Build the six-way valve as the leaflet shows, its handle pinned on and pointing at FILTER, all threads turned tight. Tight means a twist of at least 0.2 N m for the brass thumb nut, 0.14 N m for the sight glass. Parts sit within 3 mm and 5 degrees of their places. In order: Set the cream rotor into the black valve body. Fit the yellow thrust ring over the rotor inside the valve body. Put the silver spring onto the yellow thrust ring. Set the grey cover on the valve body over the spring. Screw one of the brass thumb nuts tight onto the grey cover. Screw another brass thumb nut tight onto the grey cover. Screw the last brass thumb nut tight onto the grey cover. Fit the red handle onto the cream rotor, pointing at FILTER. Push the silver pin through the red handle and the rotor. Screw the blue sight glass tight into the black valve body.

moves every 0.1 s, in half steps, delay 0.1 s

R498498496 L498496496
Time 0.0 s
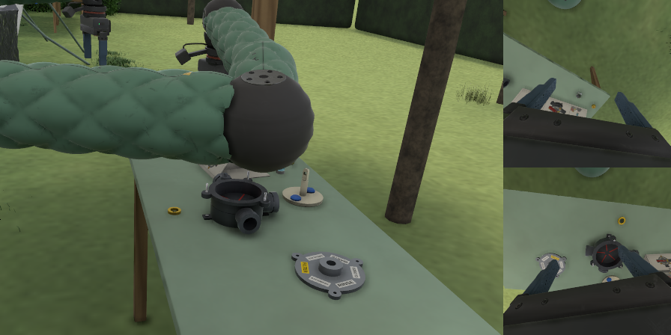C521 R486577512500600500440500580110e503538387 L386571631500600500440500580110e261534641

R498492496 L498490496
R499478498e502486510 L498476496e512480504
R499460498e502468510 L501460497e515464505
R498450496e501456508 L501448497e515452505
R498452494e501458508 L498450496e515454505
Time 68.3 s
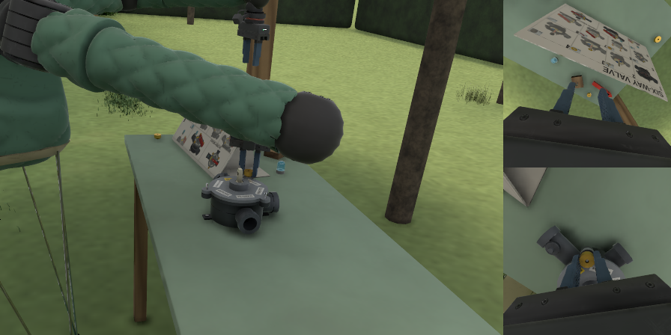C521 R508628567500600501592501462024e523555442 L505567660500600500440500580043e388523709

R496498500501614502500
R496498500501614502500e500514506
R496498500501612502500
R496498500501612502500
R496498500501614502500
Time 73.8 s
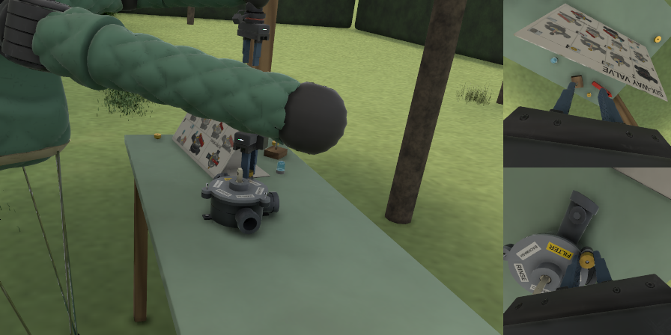C521 R508628567501600500566499576024e524552443 L505567660500600500440500580043e388523709

R497496499503614501500e500512504
R497496497501614502500
R497496497500616500500
R497496497500614500500e500516506
R495496498501614502500
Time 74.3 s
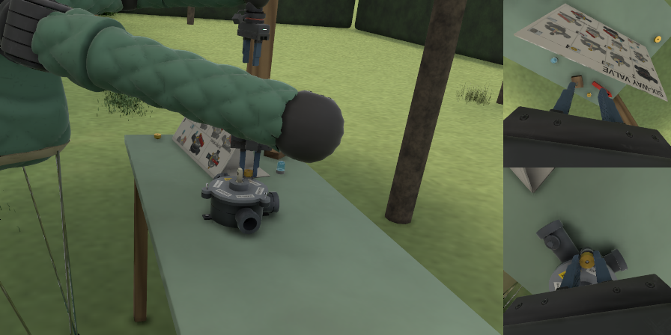C521 R508628567501600501598499482024e523555443 L505567660500600500440500580043e388523709

R495496498501612502500e500512506
R495496498501614502500
R495496498501612502500
R495496498501614502500e500514506
R495496498501614502500
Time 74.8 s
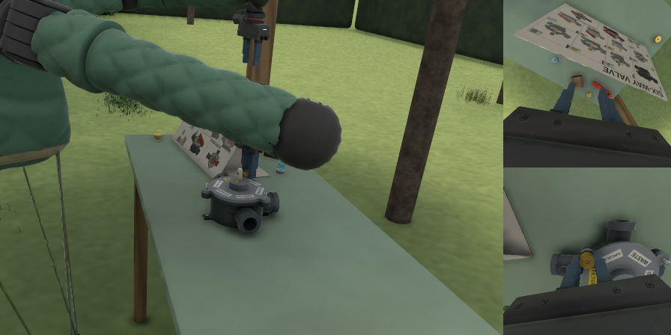C521 R508629567501600500536500407024e522558442 L505567660500600500440500580043e388523709

R495496498502616504500
R493496499503612503500e498516505
R494496500503614501500
R494496500501614502500
R494496500503598501511e500512504
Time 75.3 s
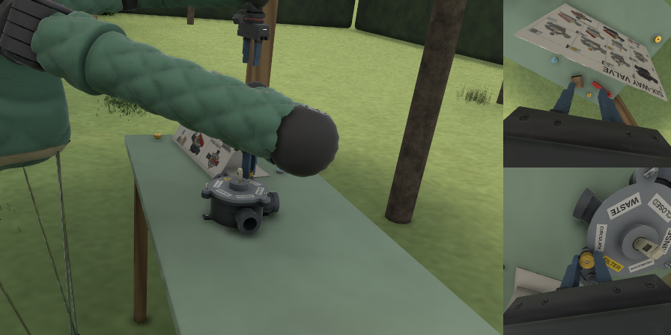C521 R508629567501600500438501422024e521561442 L505567660500600500440500580043e388523709

R496496500503522501500
R496496500500438500500
R498498501500396500500
R496498502500386500500e506490510
R498498501500386500500
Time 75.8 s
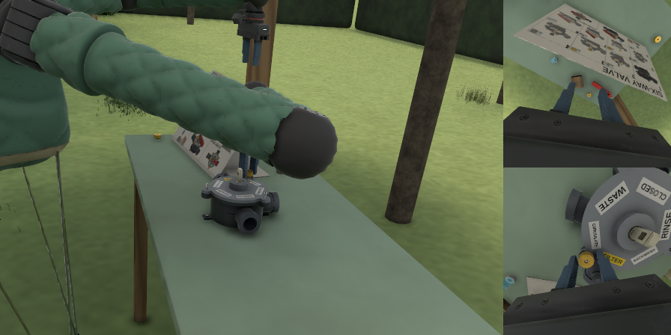C521 R508629567500600501456501410035e522560442 L504567660500600500440500580043e388523709

R498496501499386498500
R497496499499386498500e506490510
R496496500499388498500
R496496500499388498500
R496496502500386500500
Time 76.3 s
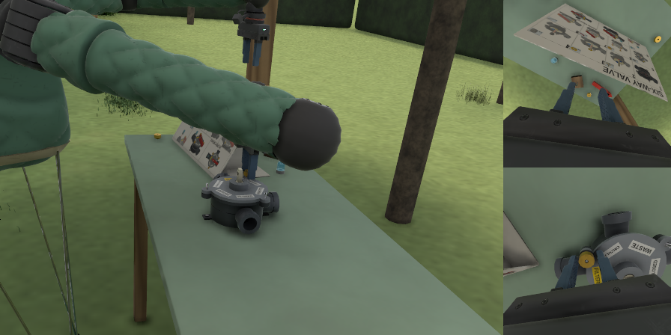C521 R508629567501600500554500416035e523557442 L505567660500600500440500580043e388523709

R498496501500386500500e506488510
R498498501499386498500
R498498501499386498500
R496498500500388500500
R497496499500388500500e505490507
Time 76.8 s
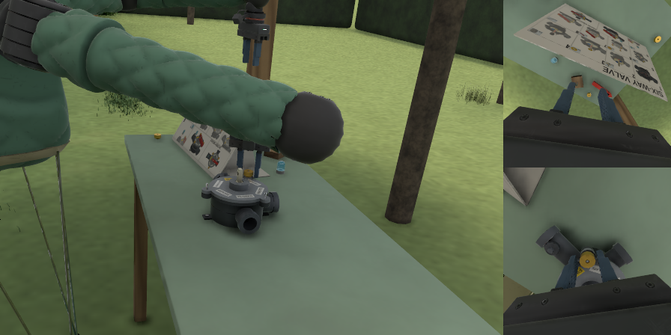C521 R508629567500600501600499502035e523554443 L505567660500600500440500580043e388523709

R497496499499386498500
R498496501499386498500
R496498502500388500500e506490510
R498496501500386500500
R498496501499388498500
